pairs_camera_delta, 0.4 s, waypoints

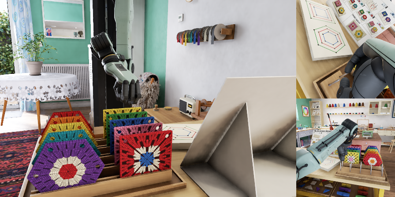R -81 23 813, -2 98 21, 75 15 -64, 4, tips 23 39 129, 24 73 131, 8 52 90, -13 48 80. Camera 304, 2 -98 -20

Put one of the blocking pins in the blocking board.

position x=-1 y=+41 z=+8 rotation rx=-0.3 ry=-0.5 rz=+0.1 thumb thumb_x=+0 thumb_y=+0 thumb_z=+0 index index_x=+0 index_y=+1 index_z=+0 middle middle_x=+0 middle_y=+0 middle_z=+0 ring ring_x=+0 ring_y=+0 ring_z=+0
